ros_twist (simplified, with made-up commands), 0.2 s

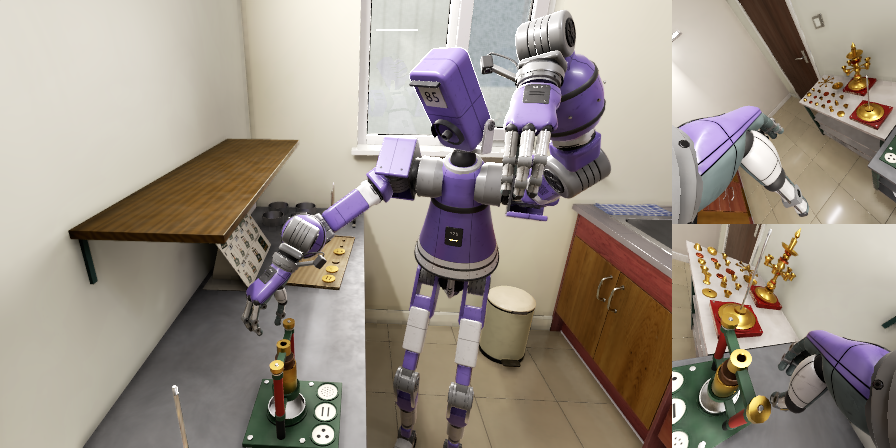R 584 -339 215, 0 0 -100, 87 -50 0, 36, tips 16 24 124, 24 74 125, 6 75 126, -10 40 66. L 586 121 620, 0 0 -100, -100 0 0, 96, tips 15 12 123, 21 -106 124, 4 -106 125, -13 -107 122. Base. Camera 1231 105 783, -85 -36 -38, -39 92 0

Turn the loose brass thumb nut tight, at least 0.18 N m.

right_twist: {linear: {x: -0.083, y: 0.026, z: 0.000}, angular: {x: 0.00, y: 0.00, z: 0.00}}
right_gripper: {position: 0.040}
right_thumb: {thumb_x: 0.002, thumb_y: -0.017, thumb_z: 0.005}
right_index: {index_x: 0.000, index_y: 0.000, index_z: 0.000}
right_middle: {middle_x: 0.000, middle_y: 0.000, middle_z: 0.000}
right_ring: {ring_x: 0.000, ring_y: 0.000, ring_z: 0.000}
left_twist: {linear: {x: 0.000, y: 0.000, z: 0.000}, angular: {x: 0.00, y: 0.00, z: 0.00}}
left_gripper: {position: 0.096}
left_thumb: {thumb_x: 0.000, thumb_y: 0.000, thumb_z: 0.000}
left_index: {index_x: 0.000, index_y: 0.000, index_z: 0.000}
left_middle: {middle_x: 0.000, middle_y: 0.000, middle_z: 0.000}
left_ring: {ring_x: 0.000, ring_y: 0.000, ring_z: 0.000}
cmd_vel: {linear: {x: 0.000, y: 0.000}, angular: {z: 0.00}}
